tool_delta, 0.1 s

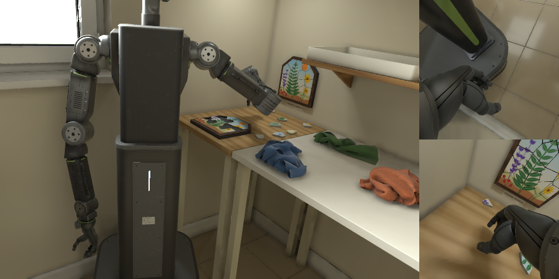R 265 462 1731, -13 97 21, 87 1 50, 25, tips 13 13 105, 13 66 105, 5 37 62, -9 34 55, -18 33 50. L -445 965 1109, -58 80 -19, -80 -60 -8, 40, tips 13 -13 104, 18 -66 105, 3 -66 106, -10 -66 102, -23 -68 92. Base. Camera 1335, 3 37 93, 100 -8 0

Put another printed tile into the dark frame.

R511543503494504521501t500500500i500500500m500500500r500500499l500500500 L500500500500500500499t500500500r500500500l500501500 B500500500
